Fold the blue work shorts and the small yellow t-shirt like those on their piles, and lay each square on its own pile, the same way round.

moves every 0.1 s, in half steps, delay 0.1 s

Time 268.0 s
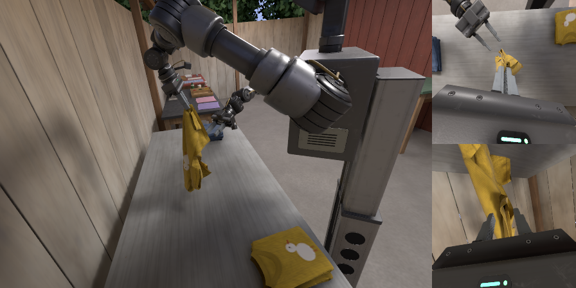C527 R486598466441537428577500436040e571564561 L467560453537592511493515401004e480486388

R482512478
R482512478
R484510478
R486508483
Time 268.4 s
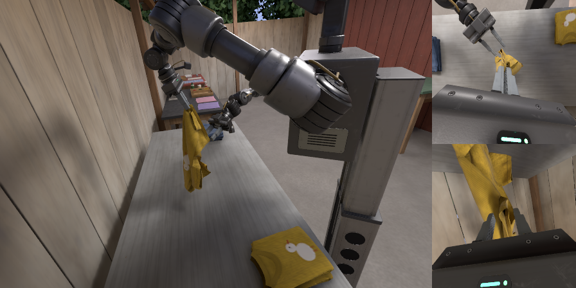C527 R482600461441537428577500436040e566567557 L467560453537592511493515401004e480486388

R489506488
R494504494
R497502495
hold
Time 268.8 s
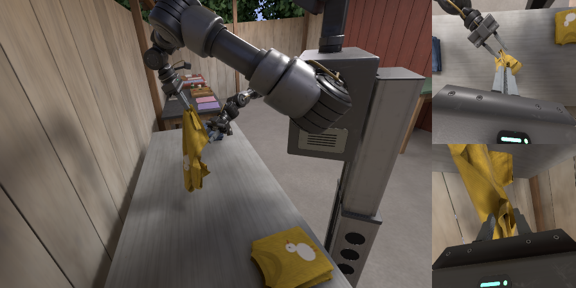C527 R480602458441537428577500436040e563568555 L467560453537592511493515401004e480486388

hold
hold
R500500500500500500460
hold
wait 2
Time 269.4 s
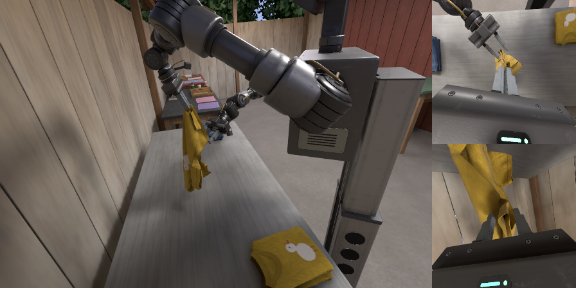C527 R480602458441537428577500436036e562568555 L467560453537592511493515401004e480486388

hold
hold
hold
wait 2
R503496505508500496500
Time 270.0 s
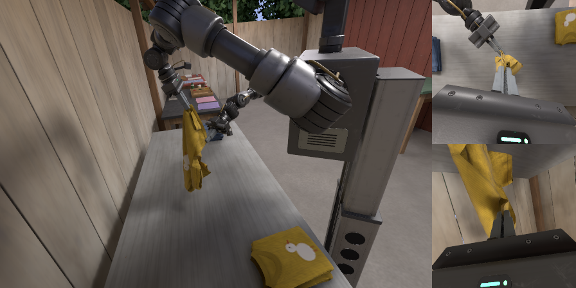C527 R480602458441537428577500436003e562568555 L467560453537592511493515401004e480486388

R505492510513500493500
R509484519515500492500 L500502500
R511476526517500493500
R512466535517500493500 L502504501
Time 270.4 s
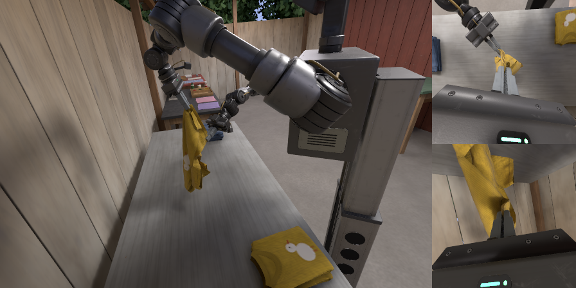C527 R481600460442544431577502436003e561563556 L467560453537592511493515401004e480487389

R513460540517500493500
R516454543517498493500e509424519 L501504498
R516450543515498492500 L501504498
R517446545515500492500 L501504498
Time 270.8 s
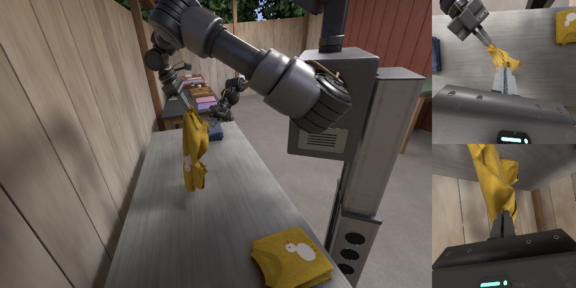C527 R483592468445555437577506437003e562549559 L467561453537592511493515401004e479487388

R515444545517500493500 L500504500
R515446545517498493500 L500504500
R515446540515498492500 L500504500
R512448535515500492500
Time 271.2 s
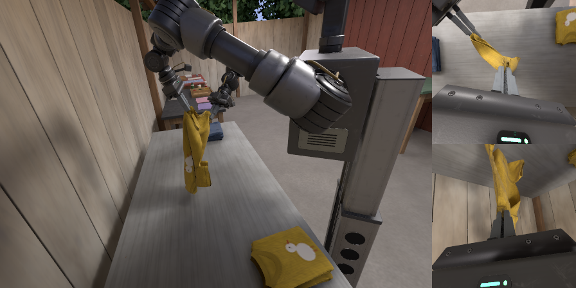C527 R487581478448565444578509438003e565535562 L467562453537592511493515401004e479488388

R509450530517500493500 L501502498500500500516
R508456521517500493500 L498502493
R506460514517500493500 L495500490500500500536
R502466507517498493500e487444481 L491500482
